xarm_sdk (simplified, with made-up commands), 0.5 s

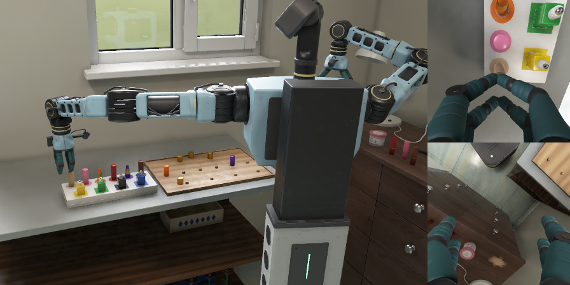R 421 -244 1120, 0 0 -100, 57 82 0, 112, tips 19 -66 131, 19 66 131, -19 66 131, -19 -66 131. L 277 729 881, 1 0 -100, -93 -36 -1, 0, tips 18 4 129, 19 -8 131, -19 -6 131, -19 6 131. Base. Camera -1201 407 1552, 92 -12 -36, -11 -99 3
right.set_servo_cartesian([421.1, -243.8, 1120.5, 180.0, -0.2, 144.9])
right.set_gripper_position(850)
right.move_thumb(18.6, -65.9, 131.2)
right.move_index(18.6, 65.7, 131.2)
right.move_middle(-18.6, 65.7, 131.2)
right.move_ring(-18.6, -65.7, 131.2)
left.set_servo_cartesian([276.9, 729.1, 880.6, -179.5, -0.4, -69.1])
left.set_gripper_position(0)
left.move_thumb(18.4, 3.7, 129.3)
left.move_index(18.6, -7.6, 130.9)
left.move_middle(-18.6, -5.8, 130.6)
left.move_ring(-18.6, 6.1, 130.6)
base.move(0.0, 0.0, 0.0)

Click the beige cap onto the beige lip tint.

right.set_servo_cartesian([422.6, -239.8, 1121.0, 180.2, -0.1, 144.9])
left.set_servo_cartesian([276.2, 731.7, 888.4, -180.0, 0.1, -69.1])
left.move_thumb(18.6, 2.4, 129.1)
left.move_index(18.6, 0.3, 128.2)
left.move_middle(-18.6, 0.3, 128.1)
left.move_ring(-18.6, 0.1, 128.0)
base.move(-0.1, 0.0, 0.0)
